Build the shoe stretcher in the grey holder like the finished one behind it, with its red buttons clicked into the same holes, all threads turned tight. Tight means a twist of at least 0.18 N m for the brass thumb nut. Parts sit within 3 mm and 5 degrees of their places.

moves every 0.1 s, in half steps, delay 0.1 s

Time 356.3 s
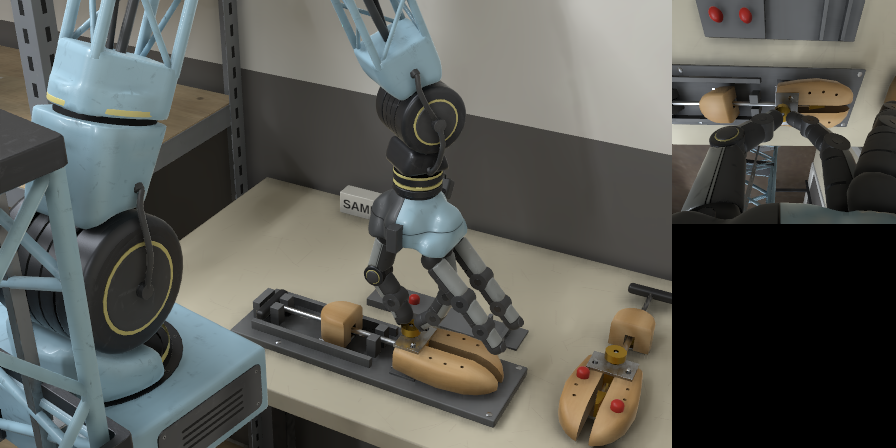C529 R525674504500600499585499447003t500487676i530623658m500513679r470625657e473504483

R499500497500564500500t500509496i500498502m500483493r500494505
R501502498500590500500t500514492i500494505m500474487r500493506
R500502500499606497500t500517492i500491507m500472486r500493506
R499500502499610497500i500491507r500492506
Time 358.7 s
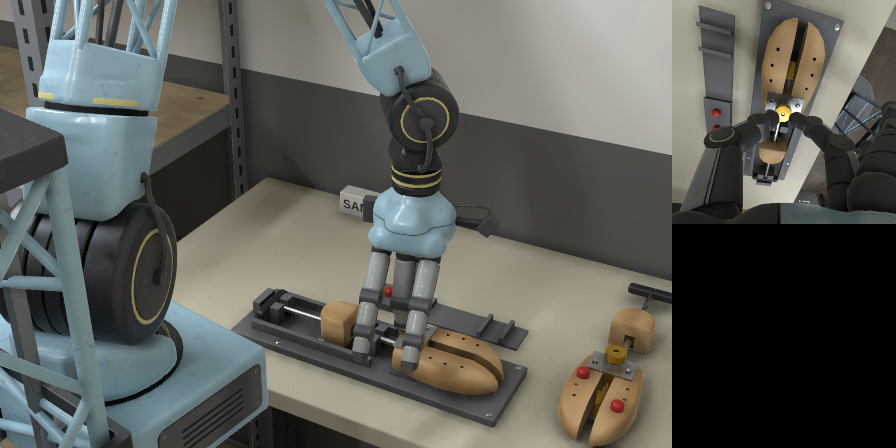C529 R524674504500600499476499403012t500481676i530624658m500517677r470623659e463507495

R503500499501390503500
R502502501501392503500
R500504500501394503500
R501504498502394501500
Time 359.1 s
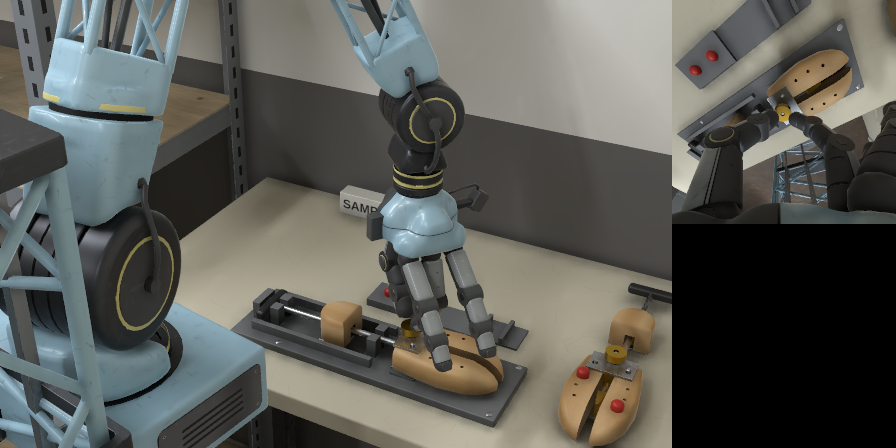C529 R525674504500600499550499414013t500481676i530624657m500517678r470625657e469505488

R502502501502406501500
R500500500500444500500
R500500500500480500500
hold
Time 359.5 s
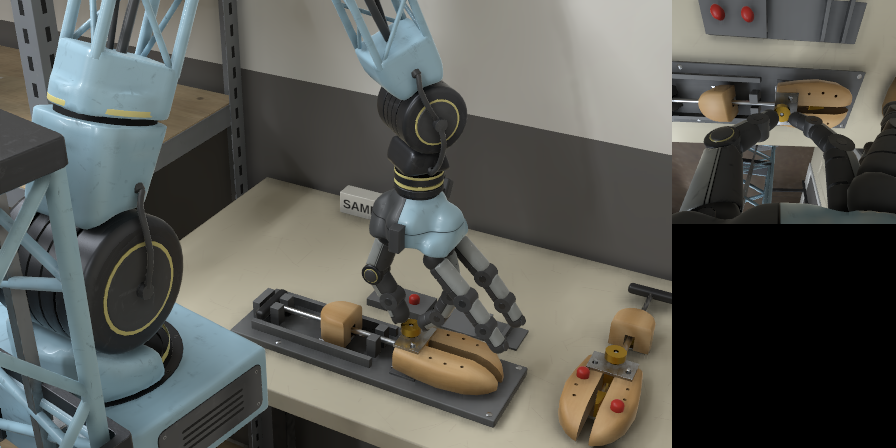C529 R525674504500600499587499451013t500481676i530624657m500516678r470625657e473505483

hold
Rt500501500
R499500502500504500500t500505500m500497501
Rt500506500m500496501
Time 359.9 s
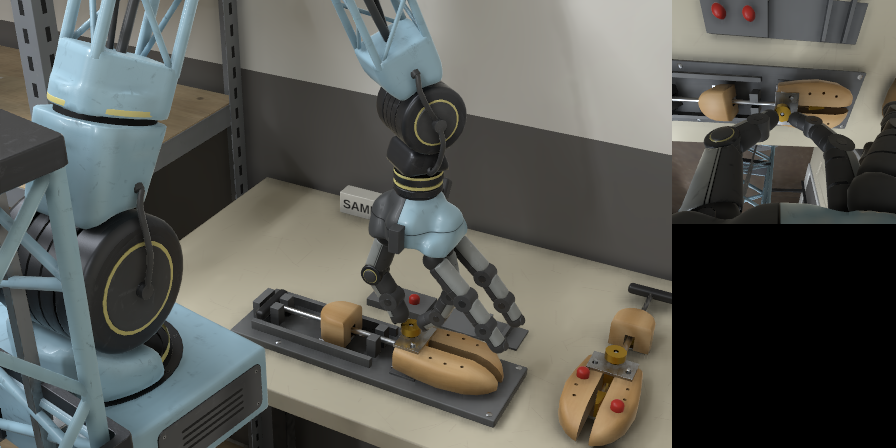C529 R525674504500600500587499451012t500481676i530624657m500516678r470625657e473504483

R500500500500504500500t500506500m500495500
R501500498500506500500t500506500m500494500
R500500500500510500500t500506500m500494500
R500500500500520500500t500504498i500499501m500494497r500499501
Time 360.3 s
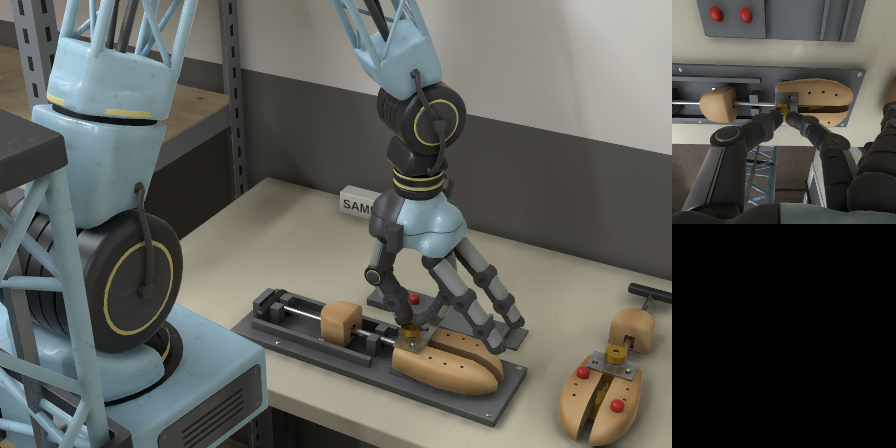C529 R525674504500600500585500447003t500487677i530624657m500512679r470625657e473504483

R500502500500536500500t500510495i500496504m500484492r500494505
R498502499500564500500t500515491i500493506m500475486r500493506
R498500499498590499500t500517491i500492506m500474486r500492506
R498500499499606497500i500492506r500492506
